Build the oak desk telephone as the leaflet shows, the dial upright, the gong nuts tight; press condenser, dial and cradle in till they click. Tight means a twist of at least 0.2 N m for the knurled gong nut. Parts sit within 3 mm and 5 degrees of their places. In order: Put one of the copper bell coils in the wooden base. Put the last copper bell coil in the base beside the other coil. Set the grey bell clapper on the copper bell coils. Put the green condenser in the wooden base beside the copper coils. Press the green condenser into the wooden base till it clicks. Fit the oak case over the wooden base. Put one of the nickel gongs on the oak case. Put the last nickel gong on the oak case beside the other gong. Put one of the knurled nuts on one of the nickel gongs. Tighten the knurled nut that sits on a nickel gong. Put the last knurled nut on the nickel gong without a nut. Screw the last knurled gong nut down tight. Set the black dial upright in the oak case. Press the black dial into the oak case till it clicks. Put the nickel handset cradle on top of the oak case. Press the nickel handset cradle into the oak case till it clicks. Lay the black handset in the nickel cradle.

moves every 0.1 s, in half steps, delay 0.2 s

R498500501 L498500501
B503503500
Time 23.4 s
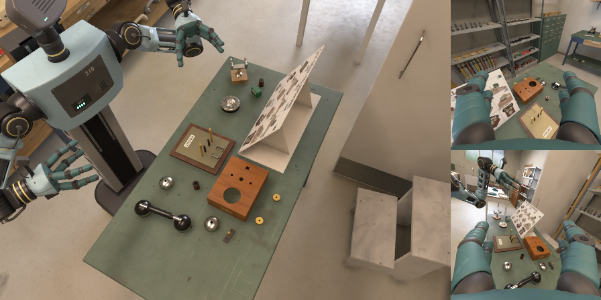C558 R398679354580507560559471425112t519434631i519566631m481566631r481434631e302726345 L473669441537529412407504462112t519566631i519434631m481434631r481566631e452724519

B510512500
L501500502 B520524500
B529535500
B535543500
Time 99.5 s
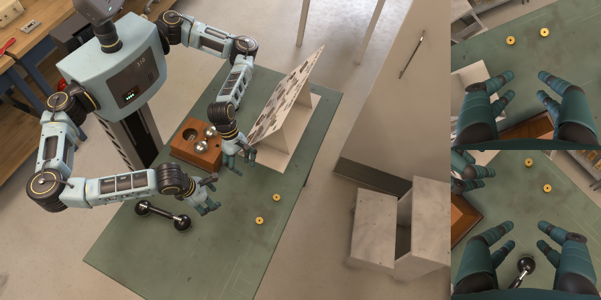C558 R476737351540591513530500405037t519474631i519526631m481526631r481473631e378686338 L505745382529589465423500436037t519527631i519474631m481473631r481527631e505703478

L618534427495476496500
L609532435497478497500
L593532447497482497500
L565532465497486497500
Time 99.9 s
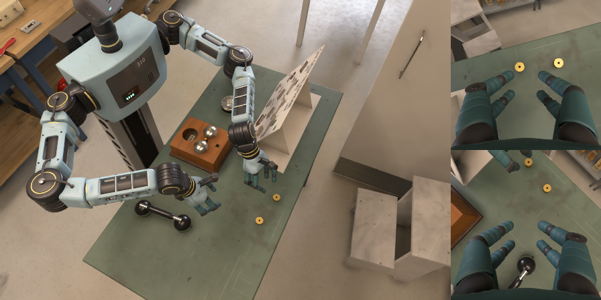C558 R477737351540591513530500405037t519474631i519526631m481526631r481473631e378686338 L523751369534588468432500426037t519527631i519474631m481473631r481527631e500703465

L539532482
L518524495
hold
hold
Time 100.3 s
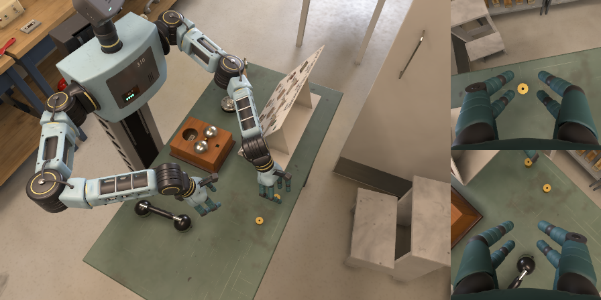C558 R476737351540591513530500405037t519474631i519526631m481526631r481473631e378686338 L533756363537588470438500422037t519527631i519474631m481473631r481527631e491703453

L501500504
hold
hold
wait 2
R500498506 L502498507
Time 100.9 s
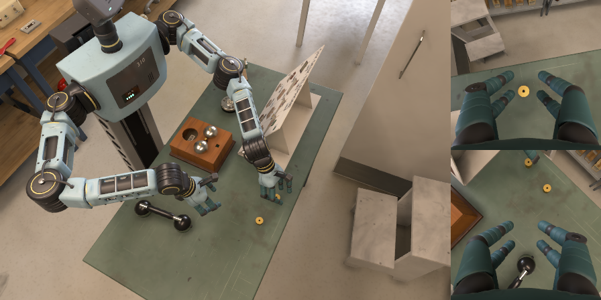C558 R477737351540591513530500405037t519474631i519526631m481526631r481473631e378686338 L534757363538587470438500422037t519527631i519474631m481473631r481527631e491703453

R502498507
hold
L500498506
hold
hold
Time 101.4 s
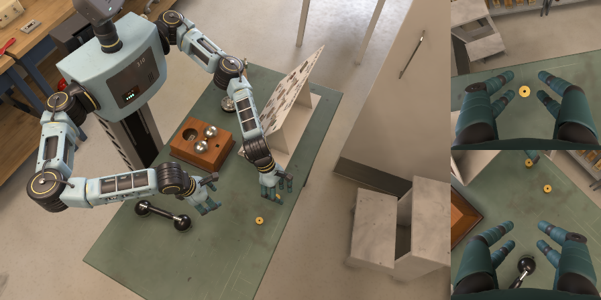C558 R477737351540591513530500405037t519474631i519526631m481526631r481473631e378686338 L534757363538587470438500422037t519527631i519474631m481473631r481527631e492703454

hold
L499508504
L498522506
L500538506
L500550506501500498500
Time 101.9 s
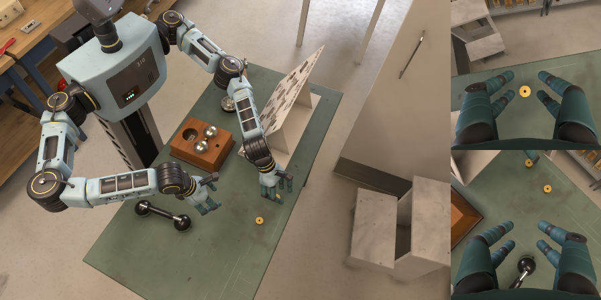C558 R477737351540591513530500405037t519474631i519526631m481526631r481473631e378686338 L535758363538587470438500422037t519527631i519474631m481473631r481527631e492703454

L500548506
L499538504
L499524504
hold
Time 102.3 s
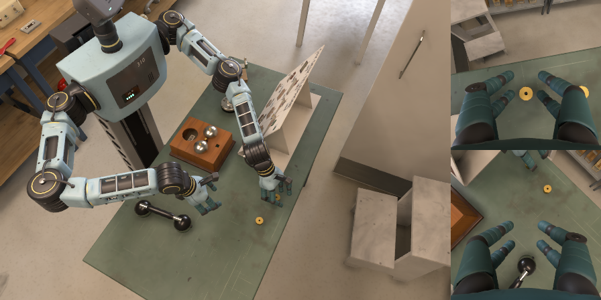C558 R477737351540591513530500405037t519474631i519526631m481526631r481473631e378686338 L535766364538587470438500422037t519527631i519474631m481473631r481527631e490706453

hold
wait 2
Lt500489500i500511500m500512500r500488500
Lt500495499i500506499m500506499r500494499
Lt500490497i500515496m500515496r500484496
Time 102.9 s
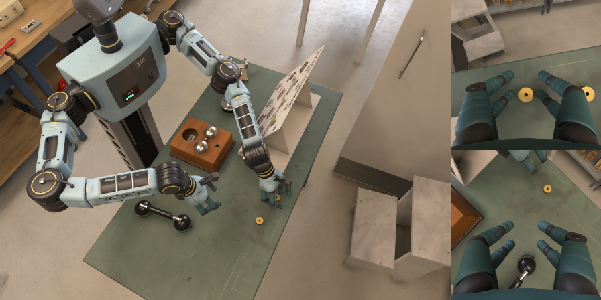C558 R477737351540591513530500405037t519474631i519526631m481526631r481473631e378686338 L535767364538587470438500422037t519527631i519474631m481473631r481527631e489707452

L499500504t500485494i500523491m500523491r500476491
Lt500484494i500523490m500523490r500476490
L499496504i500515494
L496484505t500496499i500506498
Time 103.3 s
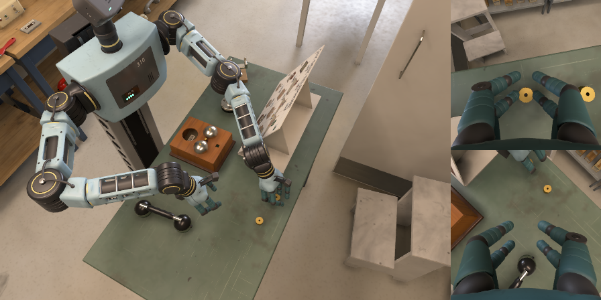C558 R477737351540591513530500405037t519474631i519526631m481526631r481473631e378686338 L535767364538587470438500422009t519514629i519489628m481483630r481518630e489707452

L491468508t500501501i500498501m500513495r500487495
L470450522t500508503i500488504m500503499r500497499
L444440540t500508503i500488504m500502500r500498500
L415440560499502502500t500504501i500494502m500506498r500493498
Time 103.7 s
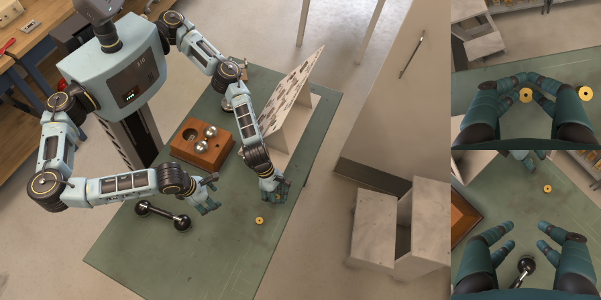C558 R477737351540591513530500405037t519474631i519526631m481526631r481473631e378686338 L534765364539587470438500422000t519509627i519495626m481483630r481518630e491706455

L397444573499504502500t500494498i500508497m500516494r500484494
L386450581t500488495i500517492m500523490r500477490
L382452581502504501500
L380454581t500495498i500509496
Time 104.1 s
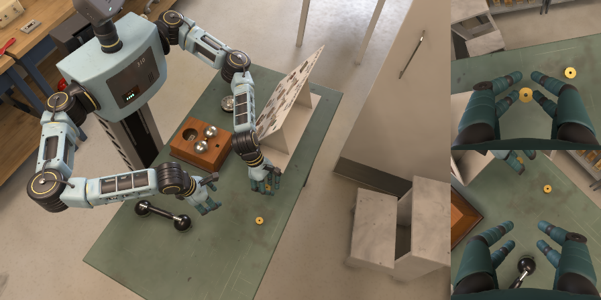C558 R477737351540591513530500405037t519474631i519526631m481526631r481473631e378686338 L524757371538587469437500422009t519514629i519488628m481482630r481518630e499705465

L380454581502504501500t500502501i500499501m500513495r500487495
L380454581t500509503i500489504m500503499r500497499
L382454581501504502500t500509503i500488504m500502499r500498499
L380454579t500504501i500494502m500506498r500493498
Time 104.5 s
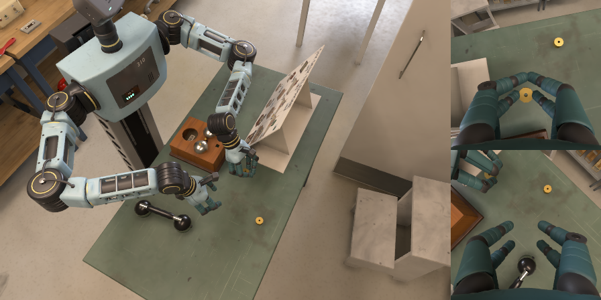C558 R477737351540591513530500405037t519474631i519526631m481526631r481473631e378686338 L505750383538587468436500423000t519509627i519496625m481483630r481518630e504704474

L380454579504504501500t500493498i500508497m500516494r500484494e501500502
L380454579t500487495i500517492m500523490r500477490e498496491
L383456578502504501500t500490496i500515493e499474483
L393462572i500509496e501450477
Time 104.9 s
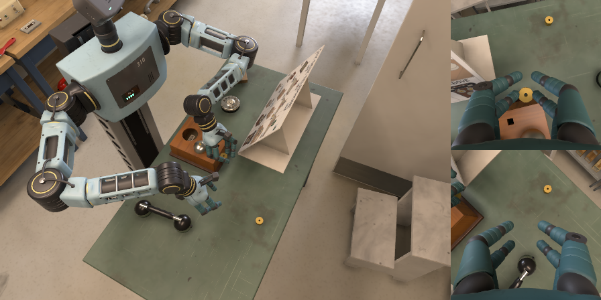C558 R477737351540591513530500405037t519474631i519526631m481526631r481473631e378686338 L487742395537587467434499425009t519514629i519489628m481482630r481518630e505703478

L406472564502502501500t500502501i500499501m500513495r500486495e502434473
L434492547t500509503i500489504m500503499r500497499e499446477
L457508531i500488504m500502499e498468485
L478514516t500504501i500494502m500506498r500493498e500484494
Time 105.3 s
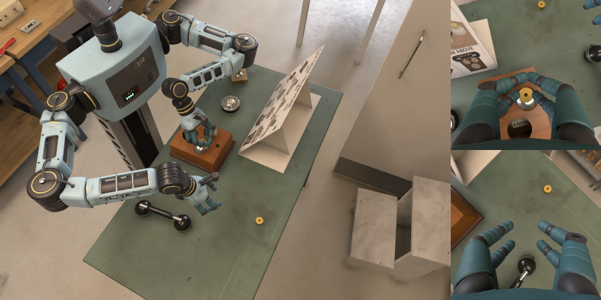C558 R477737351540591513530500405037t519474631i519526631m481526631r481473631e378686338 L469736406537587466433499426000t519509627i519496625m481483630r481518630e505698475

Lt500494498i500508497m500516494r500484494
Lt500488495i500517492m500523490r500477490
Li500515493
Li500508496
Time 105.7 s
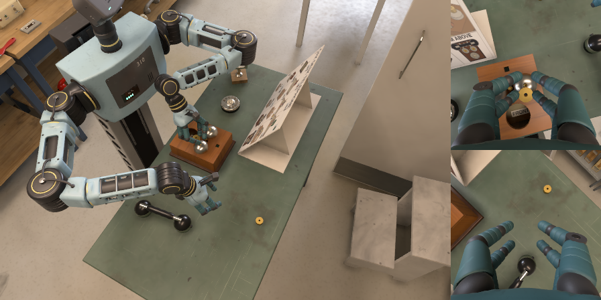C558 R477737351540591513530500405037t519474631i519526631m481526631r481473631e378686338 L464737409536587467433500426009t519514629i519489628m481482630r481518630e505693473

Lt500501501i500498501m500513495r500486495
Lt500508503i500488504m500503499r500497499
Lt500509503i500488504m500502499r500498499
Lt500504501i500494502m500506498r500493498
Lt500494498i500508497m500516494r500484494
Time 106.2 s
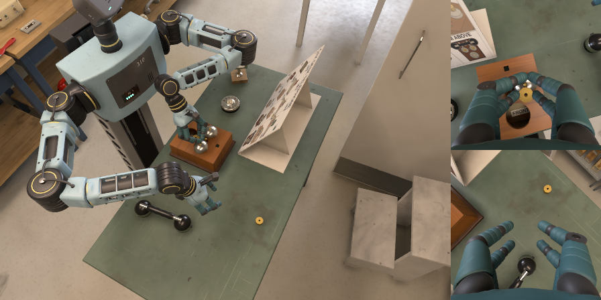C558 R477737351540591513530500405037t519474631i519526631m481526631r481473631e378686338 L464738409536587467433500426001t519510628i519494626m481482630r481518630e505693473

Lt500488495i500517492m500523490r500477490
Lt500490496i500515493
Li500509496
Lt500502501i500498501m500513495r500486495
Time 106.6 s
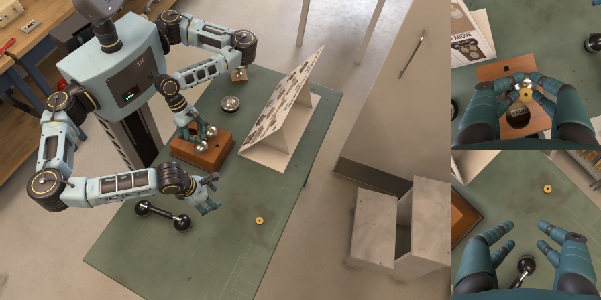C558 R477737351540591513530500405037t519474631i519526631m481526631r481473631e378686338 L464738409536587467433500426000t519509627i519494626m481483630r481518630e505693473

L500500500t500509503i500488505m500503499r500497499
Lt500509503m500502499
Lt500504502i500494503m500506499r500493498
Lt500493498i500508497m500516495r500484494
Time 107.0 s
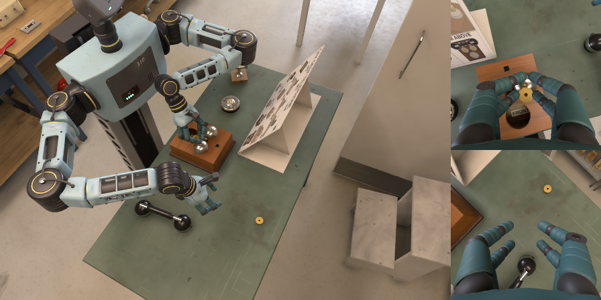C558 R477737351540591513530500405037t519474631i519526631m481526631r481473631e378686338 L464738409536587467433500426006t519513629i519491627m481482630r481518631e505693473

Lt500487495i500517492m500523490r500477490
hold
Lt500495497i500509495
L502498501498502499500t500502501i500498501m500512495r500487495
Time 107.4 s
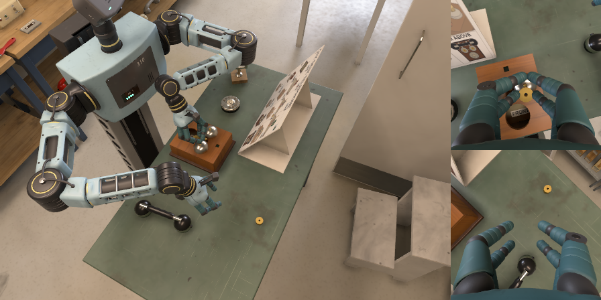C558 R477737351540591513530500405037t519474631i519526631m481526631r481473631e378686338 L464738409536587467433500426000t519508627i519496626m481483630r481518630e505693473

L505498497497502497500t500509503i500488504m500502499r500498499
L511500493495502496500
L513502491493502496500t500504502i500494502m500506498r500493498
L513506491493500496500t500494498i500509497m500516494r500484494
L507512496t500488495i500518492m500523490r500477490
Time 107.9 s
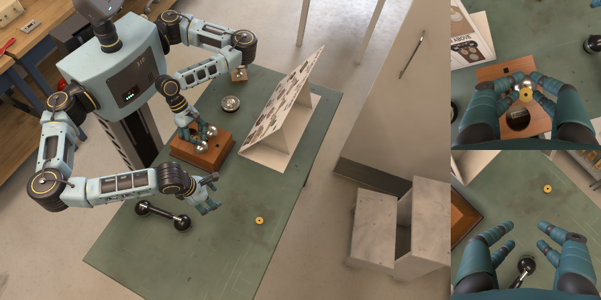C558 R477737351540591513530500405037t519474631i519526631m481526631r481473631e378686338 L465738408537587466432500427010t519515629i519488628m481482630r481519631e505693473

L504514499i500515493m500522490
L501516502
L499514502t500501501i500498501m500513495r500486495
Lt500508503i500488504m500503499r500497499
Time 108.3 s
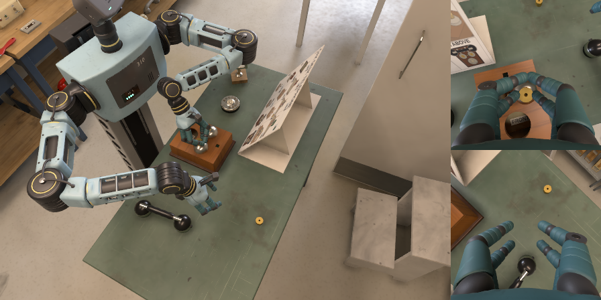C558 R477737351540591513530500405037t519474631i519526631m481526631r481473631e378686338 L467739407538585463432499427000t519508627i519496625m481483630r481518630e506694474

Lt500509503i500488504m500502499
Lt500504501i500494502m500506498r500494498
Lt500494498i500508497m500516494r500484494
Lt500488495i500517492m500523490r500477490
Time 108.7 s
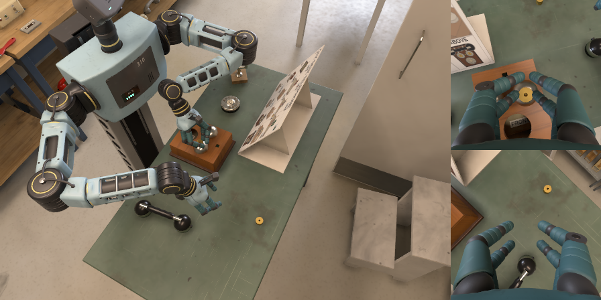C558 R477737351540591513530500405037t519474631i519526631m481526631r481473631e378686338 L467741407539585464432499427012t519515629i519487629m481482630r481518631e505695474

Lt500490496
Li500509496
Lt500502501i500499501m500513495r500487495
Lt500509503i500488505m500503499r500497499
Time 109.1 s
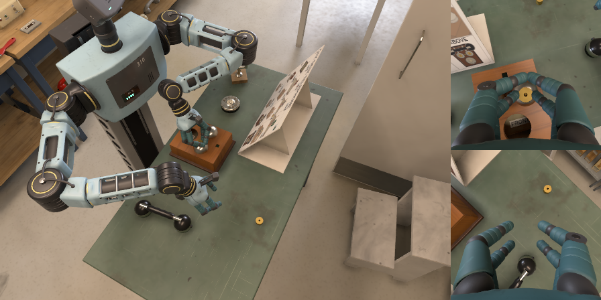C558 R477737351540591513530500405037t519474631i519526631m481526631r481473631e378686338 L467741407538585464432499427000t519508627i519496625m481482630r481517630e505695474

Lt500509503i500488504m500502499r500498499
L499500504500502500500t500509503i500487504m500501500r500501500
Lt500508502i500488503m500496501r500505501
Lt500509501i500488502m500493501r500508501
L499496502500498500500m500492500
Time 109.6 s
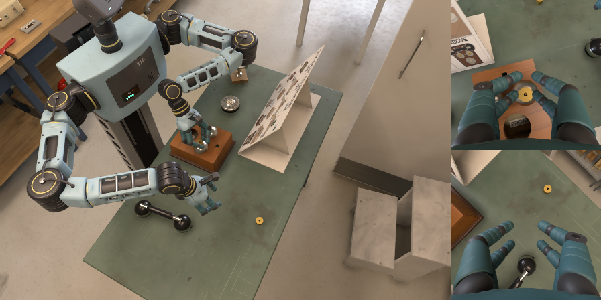C558 R477737351540591513530500405037t519474631i519526631m481526631r481473631e378686338 L467741407538585463432499427016t519517630i519485629m481481630r481518630e506695474

L499482502500496500500m500495500r500505500
L500468500500490500500t500502500
Re501500502 L498464499503470503500e490458470
L498468499506448508500e479432452
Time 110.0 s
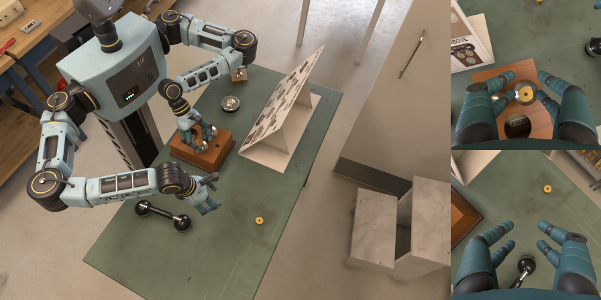C558 R477737351540591513530500405037t519474631i519526631m481526631r481473631e378686338 L467740407539585464432499426036t519526631i519474631m481474631r481526631e505694474

L499478498507428512500e471418443
L499486496508416515500e465416443
L499492496506410514500e462416451
L501494498504406516500e462424459
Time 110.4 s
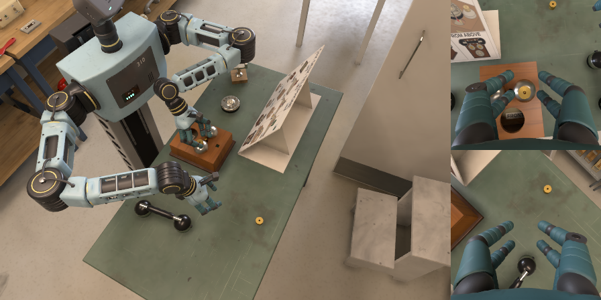C558 R477737351540591513530500405037t519474631i519526631m481526631r481473631e378686338 L467736407542587475450499413037t519527631i519474631m481474631r481527631e503686469

L501494498501406517500
L502496499499406516500e478474477
L502496499497406518500e484480485
L502498499495406517500
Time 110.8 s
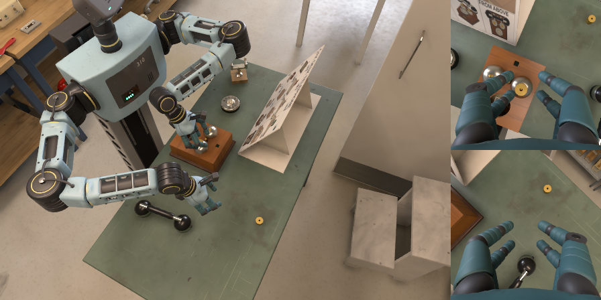C558 R477737351540591513530500405037t519474631i519526631m481526631r481473631e378686338 L467735407540592501504499400037t519527631i519474631m481474631r481527631e497674461

L502496499493408517500
L502498499492408514500
L504498501490408514500
L504498501488408511500
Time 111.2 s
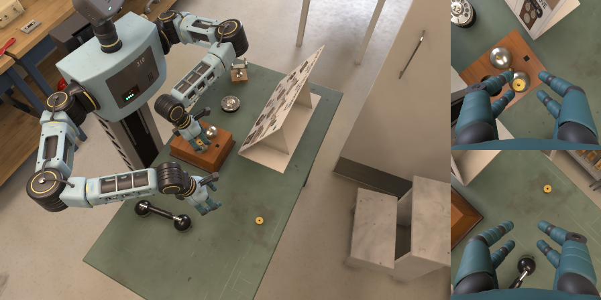C558 R477737351540591513530500405037t519474631i519526631m481526631r481473631e378686338 L467735406529595515547499412037t519527631i519474631m481474631r481527631e496672460

L503498503486408511500
L504498501485406508500
L501498502484406506500e517498528
L501496502484406506500
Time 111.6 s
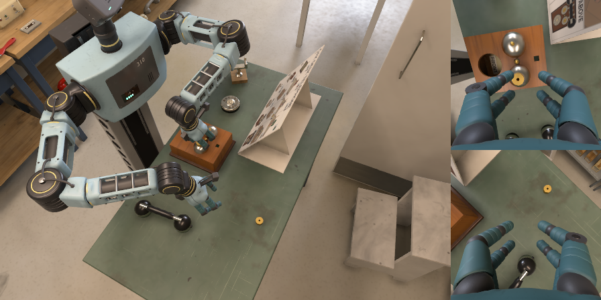C558 R477737351540591513530500405037t519474631i519526631m481526631r481473631e378686338 L467735406513597520584499446037t519527631i519474631m481474631r481527631e498674462

L501496502482408503500
L501498502483408501500
L501498502484408497500
L501500502485408495500
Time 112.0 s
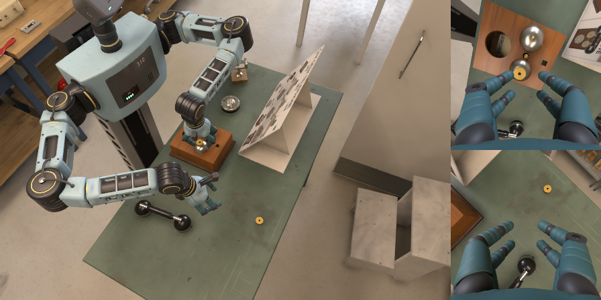C558 R477737351540591513530500405037t519474631i519526631m481526631r481473631e378686338 L467734406502599514600499494037t519527631i519474631m481474631r481527631e500674467

L499504502485416495500
L499512502487426494500
L499528504491444495500
L499542504495460496500
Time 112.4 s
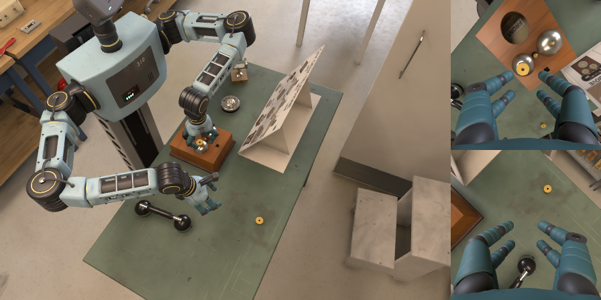C558 R477737351540591513530500405037t519474631i519526631m481526631r481473631e378686338 L468735406499600505590499543037t519527631i519474631m481474631r481527631e502673471

L499548504496476499500
L499544502
L499530502
hold
